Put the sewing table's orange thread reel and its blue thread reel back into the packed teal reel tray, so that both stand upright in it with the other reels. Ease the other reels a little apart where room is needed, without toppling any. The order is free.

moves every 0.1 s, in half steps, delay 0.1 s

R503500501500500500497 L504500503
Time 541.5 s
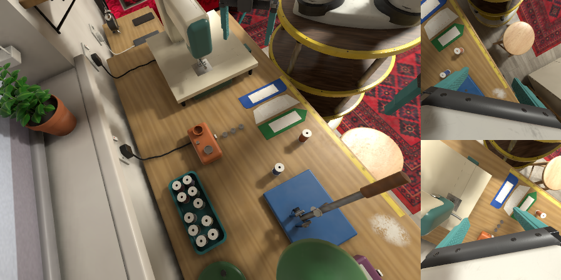C566 R514606375500600500595500468110e560493440 L604606304500600500595500468110e648503375

R509506496498498501500
R519516484492496502491 L503500501
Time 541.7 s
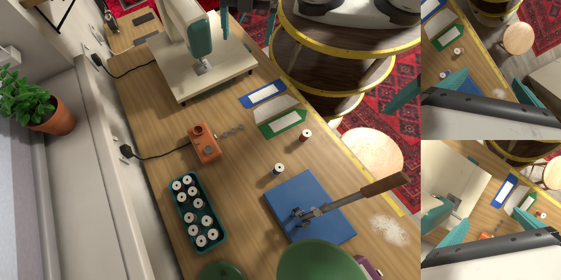C566 R515606375500600500595500468110e559493440 L604606305500600500595500468110e648503375

R533530468486494503500
R548542452479492503492
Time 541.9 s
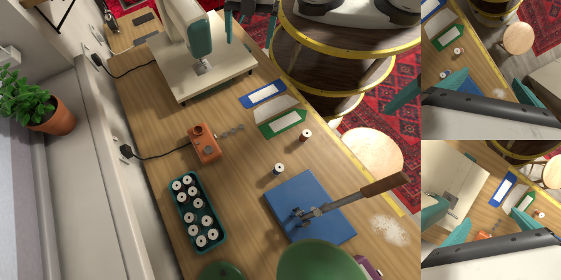C566 R518609371499600495596499471101e560493440 L604606304500600500595500468110e648503375

R558550441475490503500
R563554436473490504493
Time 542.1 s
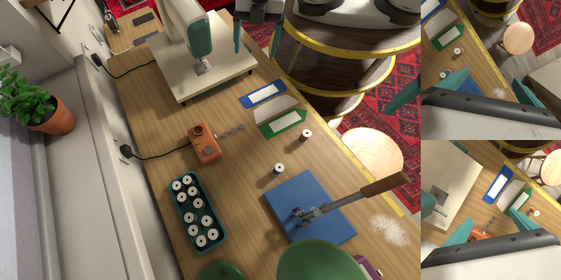C566 R522614366499599488596498473093e560493439 L604606304500600500595500468110e648503375

R563556434471488505500
R563556434471488505493
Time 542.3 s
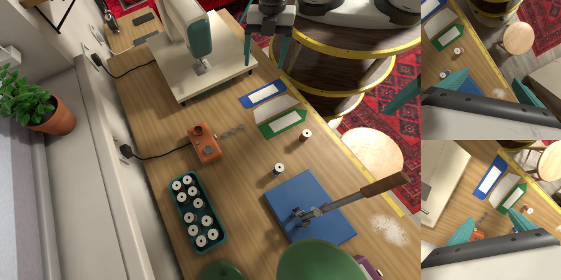C566 R530621357498597476598497479086e558494435 L603606304500600500595500468110e648503375

R563556434470488503500
R565554433470488503493
